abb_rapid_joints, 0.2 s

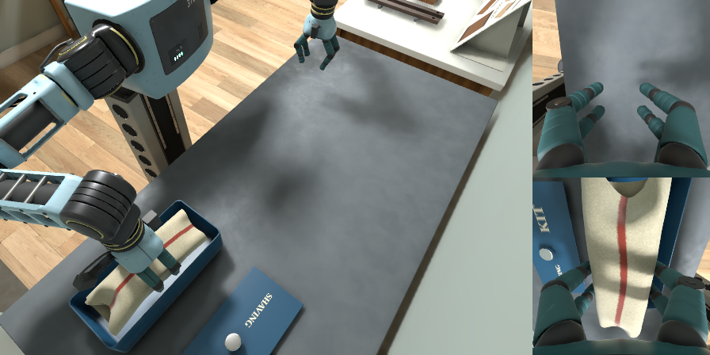R joints 117 103 -103 114 -90 105 23, 336 -480 145, -1 0 -100, -98 20 1, 66, tips 19 -40 131, 19 43 131, -19 42 131, -19 -40 131. L joints 97 66 -89 125 -83 95 58, 385 226 131, 0 0 -100, 100 -3 0, 47, tips 18 32 131, 19 -31 131, -19 -32 131, -19 32 131. Torso joints 659. Base. Camera 603 -568 718, -23 51 -83, 90 43 1
T_ROB_R: MoveAbsJ [117.2,102.9,-102.6,113.5,-89.7,105.4,22.9], vmax, fine, tool0;
T_ROB_R: g_MoveTo 66.4;
T_ROB_R: Set_thumb [18.9,-39.9,130.7];
T_ROB_R: Set_index [18.6,42.7,130.9];
T_ROB_R: Set_middle [-18.6,42.1,131.2];
T_ROB_R: Set_ring [-18.6,-40.3,130.9];
T_ROB_L: MoveAbsJ [97.4,65.7,-89.2,125.3,-83.2,94.5,57.9], vmax, fine, tool0;
T_ROB_L: g_MoveTo 46.9;
T_ROB_L: Set_thumb [18.5,31.6,130.9];
T_ROB_L: Set_index [18.6,-31.4,131.4];
T_ROB_L: Set_middle [-18.6,-31.9,130.9];
T_ROB_L: Set_ring [-18.6,31.9,131.2];
Set_torso [659.5];
Set_base [0.0,0.0,0.0];

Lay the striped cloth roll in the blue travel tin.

T_ROB_R: MoveAbsJ [117.2,102.6,-102.5,113.6,-89.6,105.5,23.3], vmax, fine, tool0;
T_ROB_R: g_MoveTo 51.8;
T_ROB_R: Set_thumb [18.8,-25.0,128.8];
T_ROB_R: Set_index [18.6,18.7,127.9];
T_ROB_R: Set_middle [-18.6,18.1,128.2];
T_ROB_R: Set_ring [-18.6,-18.6,128.0];
T_ROB_L: g_MoveTo 47.4;
T_ROB_L: Set_thumb [18.5,31.0,131.0];
T_ROB_L: Set_index [18.6,-31.8,131.4];
T_ROB_L: Set_middle [-18.6,-31.5,131.0];
T_ROB_L: Set_ring [-18.6,31.4,131.3];
Set_base [0.0,-0.1,0.0];
